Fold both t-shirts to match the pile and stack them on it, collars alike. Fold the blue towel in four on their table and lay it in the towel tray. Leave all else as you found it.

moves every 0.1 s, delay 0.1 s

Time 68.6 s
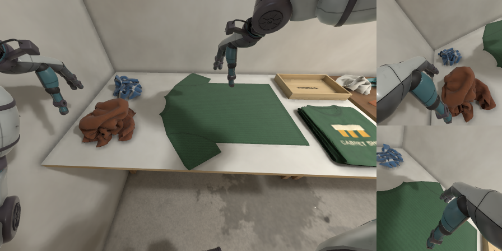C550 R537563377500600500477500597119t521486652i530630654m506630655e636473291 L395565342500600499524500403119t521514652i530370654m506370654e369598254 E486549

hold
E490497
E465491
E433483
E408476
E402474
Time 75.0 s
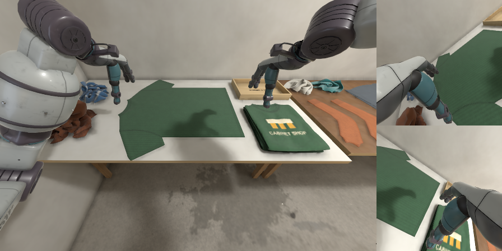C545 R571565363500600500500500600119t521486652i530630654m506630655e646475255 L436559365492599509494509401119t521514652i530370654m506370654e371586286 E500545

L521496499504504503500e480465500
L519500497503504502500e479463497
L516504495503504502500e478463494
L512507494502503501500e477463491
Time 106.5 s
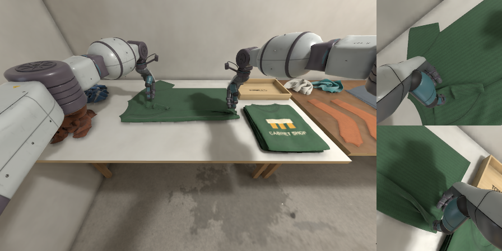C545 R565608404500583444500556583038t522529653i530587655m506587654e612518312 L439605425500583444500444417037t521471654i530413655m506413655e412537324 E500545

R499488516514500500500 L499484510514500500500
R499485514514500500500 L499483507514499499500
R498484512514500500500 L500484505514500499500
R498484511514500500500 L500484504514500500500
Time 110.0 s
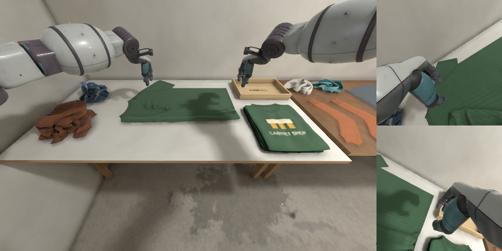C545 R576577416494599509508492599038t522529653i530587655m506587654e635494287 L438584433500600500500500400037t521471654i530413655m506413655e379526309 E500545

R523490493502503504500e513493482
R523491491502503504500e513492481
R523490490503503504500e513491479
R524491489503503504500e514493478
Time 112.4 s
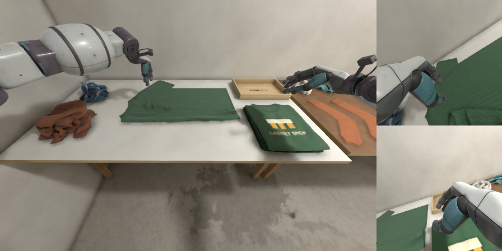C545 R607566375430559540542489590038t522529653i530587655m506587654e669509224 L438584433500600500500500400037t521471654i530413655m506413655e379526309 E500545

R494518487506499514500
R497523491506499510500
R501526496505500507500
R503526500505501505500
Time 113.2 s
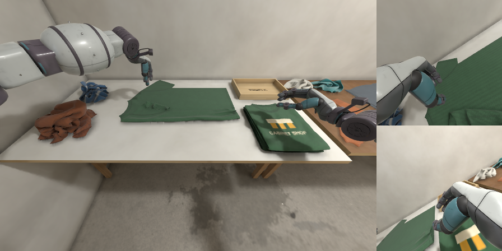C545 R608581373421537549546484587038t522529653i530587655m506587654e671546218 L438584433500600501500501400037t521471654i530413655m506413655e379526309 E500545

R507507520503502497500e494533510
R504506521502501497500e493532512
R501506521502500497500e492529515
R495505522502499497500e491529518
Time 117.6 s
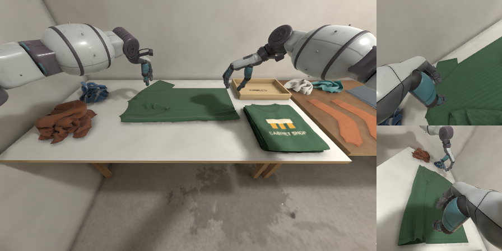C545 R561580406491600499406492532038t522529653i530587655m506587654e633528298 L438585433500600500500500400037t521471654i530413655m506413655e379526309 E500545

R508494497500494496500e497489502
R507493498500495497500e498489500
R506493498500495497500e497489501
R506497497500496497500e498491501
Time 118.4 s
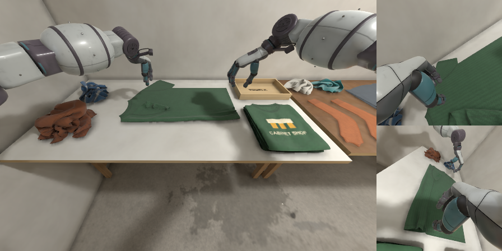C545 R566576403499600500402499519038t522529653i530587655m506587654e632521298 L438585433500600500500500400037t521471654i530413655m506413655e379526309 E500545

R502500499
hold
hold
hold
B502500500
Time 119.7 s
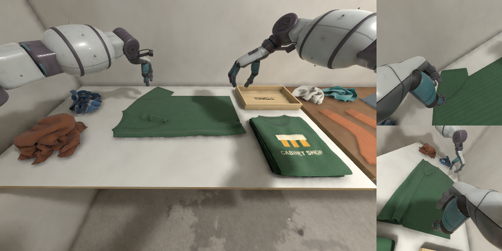C545 R567575403500600500402500518038t522529653i530587655m506587654e631521295 L438585433500600500500500400037t521471654i530413655m506413655e379526305 E500545

B548499500
B536500500
B521500500
hold
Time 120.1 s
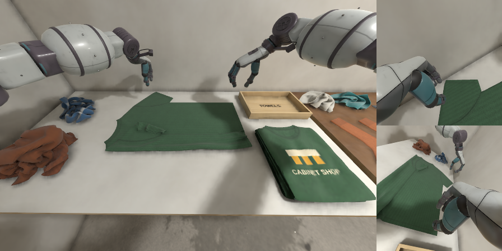C545 R567576403500600499402500518038t522529653i530587655m506587654e631521297 L438586433500600500500500400037t521471654i530413655m506413655e379526307 E500545

hold
hold
hold
hold
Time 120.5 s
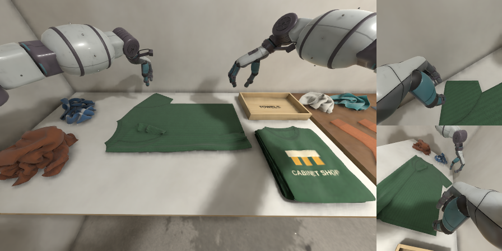C545 R567575404500600500402500518038t522529653i530587655m506587654e631521300 L438584434500600501500501400037t521471654i530413655m506413655e379526310 E500545

hold
hold
hold
hold
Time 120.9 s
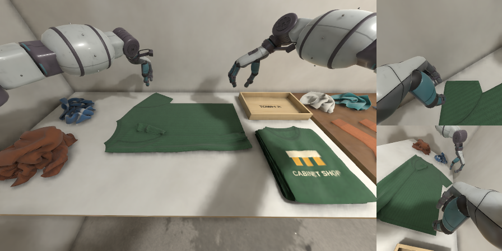C545 R567575404500600500402500518038t522529653i530587655m506587654e631521299 L438585433500600500500500400037t521471654i530413655m506413655e379526309 E500545

hold
hold
E500509
E500523
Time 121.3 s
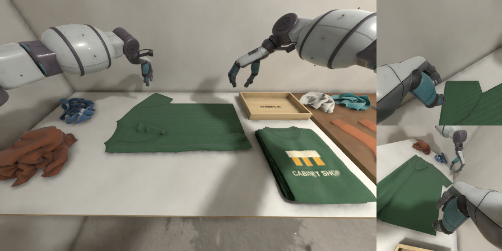C545 R567575404500600500402500518038t522529653i530587655m506587654e631521298 L438585434500600500500500400037t521471654i530413655m506413655e379526309 E500545

E500532
E500527
hold
hold
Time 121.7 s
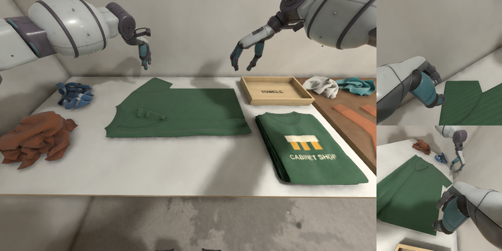C552 R567573406500600500402500518038t522529653i530587655m506587654e631519301 L438583436500600500500500400037t521471654i530413655m506413655e379524311 E500552

hold
hold
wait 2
R499501502 L501501501500501500500
R499503504500499500500 L502501502500503500500
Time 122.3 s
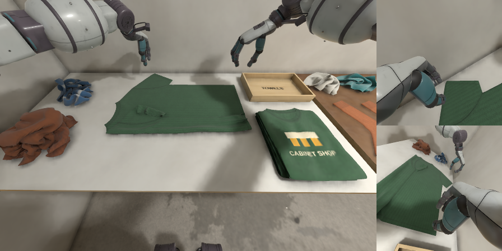C552 R567573406500600500402500518038t522529653i530587655m506587654e631519301 L439582436500600501499500400037t521471654i530413655m506413655e379524311 E500552

R497507507 L504503505500505500500
R496511511500498500500 L506506507500507500500
R495516514500498501500 L507510508501509500500
R495519515500497501500 L507511509501511500500
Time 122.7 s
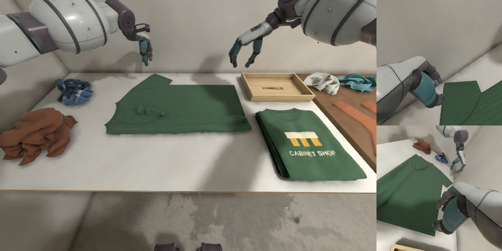C552 R566577410499600500401499515038t522529653i530587655m506587654e627521305 L441585438499600501490501401037t521471654i530413655m506413655e381526313 E500552

R495520514500497500500 L507512509501511499500
R495520512500497500500 L507513508500511499500
R496521511501497500500e485508512 L505516507500511500500
R497523511501497500500 L505516507501512500500
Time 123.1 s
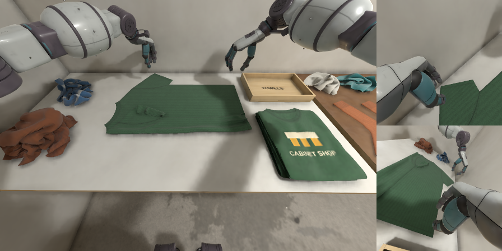C552 R564585415499600500401499511038t522529653i530587655m506587654e620526310 L443590442500600501474501403037t521471654i530413655m506413655e385531315 E500552

R497523511501497501500 L504518507501511499500
R498525509500497501500 L503519506501511499500
R498525509500497500500 L503519506501511500500
R499525507500498500500 L502520506500511500500
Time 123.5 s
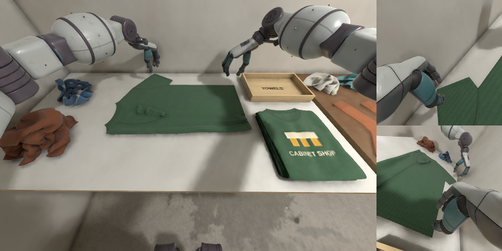C552 R563594419497600500400497507038t522529653i530587655m506587654e616531313 L445597444501600502460502408037t521471654i530413655m506413655e387536316 E500552

R499526506500498500500e487512507 L501521506500509500500e511513504
R500527506e489511506 L500522505500506499500e510511504
R499526505e490512504 L501521503501503500500
R500523503e493512503 L499520503
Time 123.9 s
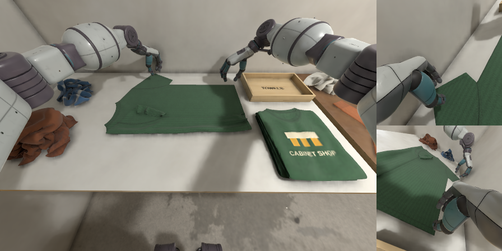C552 R563606421497600500400497505038t522529653i530587655m506587654e609537317 L445607446501600502450502414037t521471654i530413655m506413655e392542318 E500552

R500517502e495509501 L500515502500500500500
R500511501e497505501 L500510501
L500505500
R500501500
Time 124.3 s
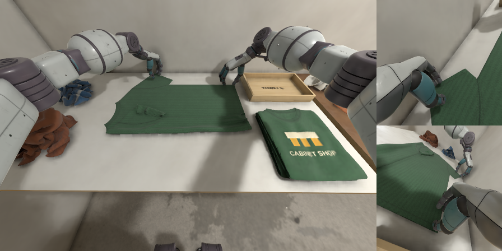C552 R563611422497600500400497504038t522529653i530587655m506587654e607540317 L445611447501600502450502414037t521471654i530413655m506413655e393544318 E500552

hold
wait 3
L501499500
R501500499
L501500500
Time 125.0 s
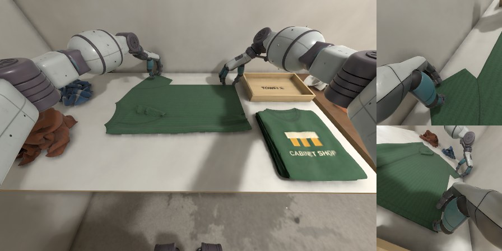C552 R563611422498600500400498504038t522529653i530587655m506587654e607540318 L445611447501600502450502414037t521471654i530413655m506413655e393544318 E500552

hold
hold
hold
R500502500 L500502500
R500504500 L500503500
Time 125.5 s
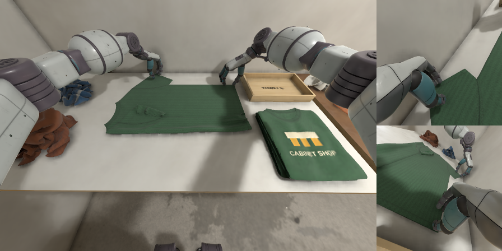C552 R563611422498600500400498504038t522529653i530587655m506587654e608540317 L445611447501600502450502414037t521471654i530413655m506413655e394545319 E500552

R500506500 L500505500
R500507500 L500506500
R500507500 L500507500
R500506500 L500505500
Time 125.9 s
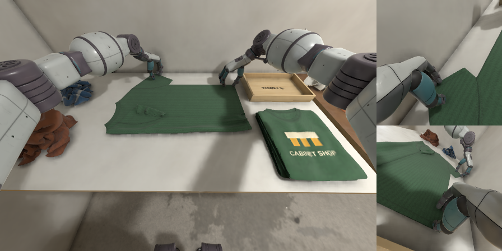C552 R563614422498600500400498505038t521529653i530587655m506587654e607542317 L445613447501600502450502414037t521471654i530413655m506413655e394546319 E500552

hold
L500504500
hold
Rt500501501 Lt501501499
Ri500497499m500499500 Lt501497500i500502500m500502500
R499504501t500504500i500494500m500495500 Lt501495500i500505500m500505500
R499504501t500506500 L499503500t501496500m500505500
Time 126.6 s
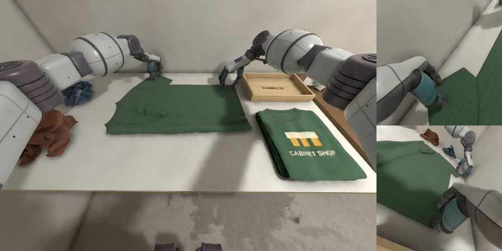C552 R563614422498600500400498505037t521529654i530585654m506586654e607542318 L446614447501600502450502414036t521470653i530414655m506414655e394546319 E500552

R498504501i500496500m500495500 L498504499t501495500i500505500m500505500
R497504501t500506500i500494500m500495500 L498504498t500495500i500505500m500505500
R496504500t500506500i500494500m500495500 L499503498i500505500m500505500
R496504500t500506500i500494500m500495500 L499503498t500495500i500505500m500505500
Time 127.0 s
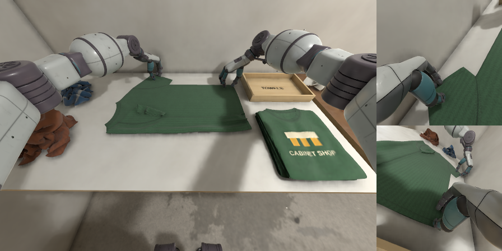C552 R562614422498600500400498505025t521534654i530579655m506579654e606542318 L445614446501600502450502414024t521465653i530421655m506421655e393546318 E500552

R497504501t501506499i500494499m500495500 L499504499t500495500i500505500m500505500
R497504501t501507499i500494499m500495500 L498504499t500495500i500505500m500505500
R497504500i500494500m500495500 L498504498t500495500i500506500m500505500
R497504500m500495500 L498504498t500494500i500506500m500505500
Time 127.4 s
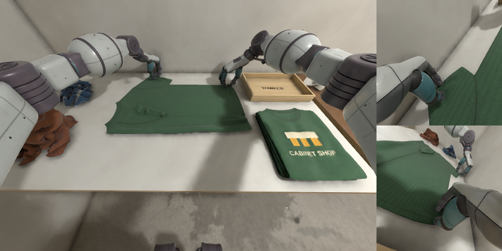C552 R561614422498600500400498505013t521540653i530573654m506573654e606542318 L445613445501600502450502414013t522460654i530426655m506427655e392546318 E500552

R497504501t500504500i500495500m500495500 L498504498t500494500i500506500m500505500
R497504501i500494500m500495500 L498504498t500494500i500506500m500505500
R497503500t500504501i500494500m500495500 L498504498t500493500i500507500m500506500
R497504500t500505500i500493499m500495500 L498504498t500493499i500507499m500506499
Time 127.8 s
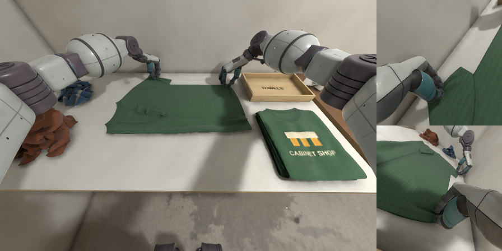C552 R560614422498600500400498505004t521543653i530567655m506568655e606542318 L444613445501600502450503414002t521455654i530433655m506433655e390546317 E500552

R498504501t500501500m500494500 Lt500492499m500506499
R498504501t500504499i499497499m500498499 L499505499t500489497i500507497m500503498
Rt501517495i499490497m500495497 Lt502476492i499516494m500506497
Rt503530489i498482493m501492495 L499505500t504464484i498524489m501511494
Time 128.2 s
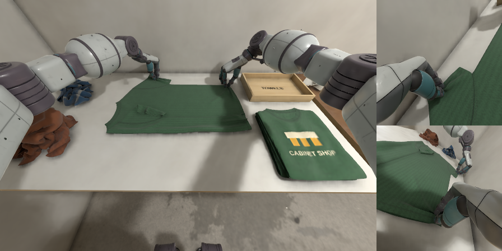C552 R559614422498600500400498505000t521543654i530563655m506564655e606542318 L444613444501600502450503414000t521453655i530435656m506436655e390546317 E500552

Rt505538484i498477489m501489494 Lt505461482i498527488m501512494
Ri500476488m501491495
hold
Rt506530486i499477489 Lt505461482i498527487
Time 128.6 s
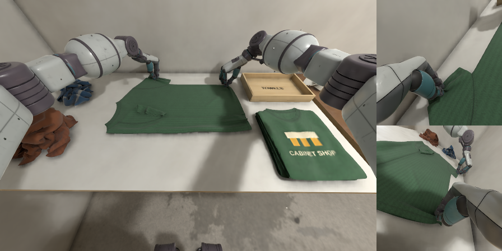C552 R559614422497600500400497505000t520553652i530561654m507560652e606542318 L444613444501600502450503414000t521452654i530436655m505438654e389546317 E500552

hold
R500503500m500492496 L499503500
R500501499501499500500 L499500499501500500500
R500498498502500500500 L499494497502500500500i497525488
R500494497503500500500 L499487495503500500500
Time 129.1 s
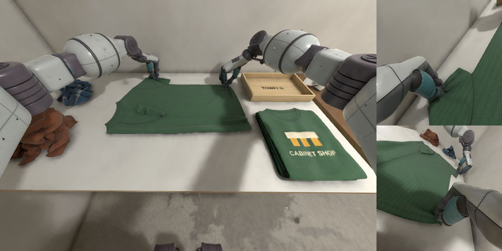C552 R559614422497600501400497504000t520553652i530562655m506560653e608542317 L444612443501600503450504414000t521451654i531439655m505438654e388545315 E500552

R501489495504500500500e518490490 L498479493504500500500
R501486493505500500500i498475488 L499474490505500500500m502512494
R501485492506500500500 L499473488506500500500e477485486
R500486492506500501500 L499475486506500500500e477486486
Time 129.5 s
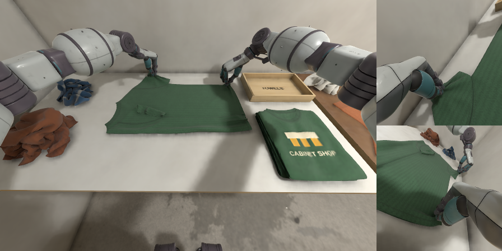C552 R559609420498600508400498504000t520553652i531562655m506560653e616538313 L443603440501599511450510414000t521449653i531440654m506436655e380541311 E500552

R501487492506500501500 L498478486506500500500e477488484
R502489492506500501500 L499480485506501499500
R501490491506500500500 L500482482505501499500
R500490490506500500500t503514495i498490495m500499499 L499482481505500500500
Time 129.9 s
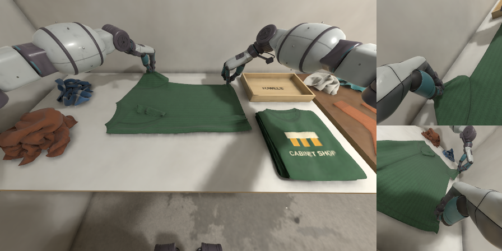C552 R560604417498599517400497504000t520553652i531562655m506560653e624535307 L443594434501598519450517415000t520449653i531440654m506436655e370537305 E500552

R500490490506500500500 L499482479506500500500
R501491489506500501500t504517493i498488494m500498498 L499484477506500500500
R501492489506499501500t505523490i499482492m500494497 L499485475506500500500e478495479
R501493488506499500500t504519492i500485493m500496498e517494485 L499487473506500500500e479495479
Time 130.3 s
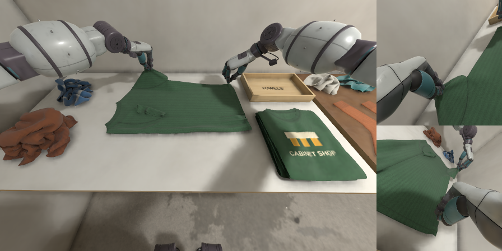C552 R560600413497597526400497503000t520554652i530564655m506561653e632534301 L442587425501596528450525417000t520449653i531440654m506436655e362535297 E500552

R500494488506500500500t503511495i500490495m500498499e517493484 L500488472505501499500
R500494487506500500500t501504498i499496498m500501501 L500489470505501499500
R501495488505500500500t500496500i499501500m500503501 L499491472505500500500
R500496489505500501500t500496500m500503501 L500493474504500500500
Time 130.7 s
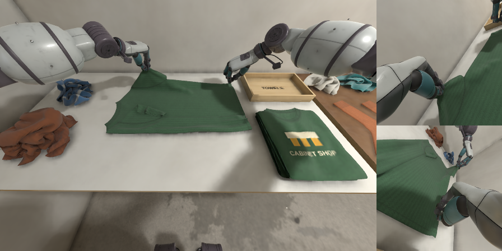C552 R560597408498594534400497503000t520553651i531565655m505562653e639531295 L442581413501593536450532420000t520449653i531440654m506436655e353535287 E500552

R500498492503500501500 L500496480503500500500
R501500495502500500500 L500498487502500500500
R500500498 L500499494
Rt502513495i500491496m500495498
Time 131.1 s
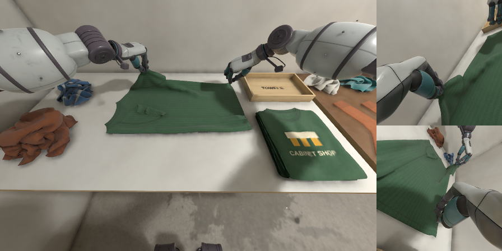C552 R560596406498593537400496503000t520550651i531565655m505564654e641531292 L442580407501592540450535421000t520449653i531440654m506436656e350536283 E500552

Rt504525490i499483493m501491496
Rt505529487i499480491m501490495
Rt503520491i498486494m501494497
Rt503512495i501490496m500496498
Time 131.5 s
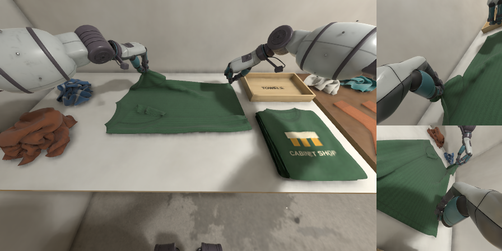C552 R560596405498593537400496503000t517555650i525564654m505562653e641531291 L442580407501592539450535421000t520449653i531440654m506436656e350536283 E500552

Rt504505497i506494498m500499499
Rt500497500i499501500m500501500
Rt500493501i498504501m500502501
Ri499503501m500502501
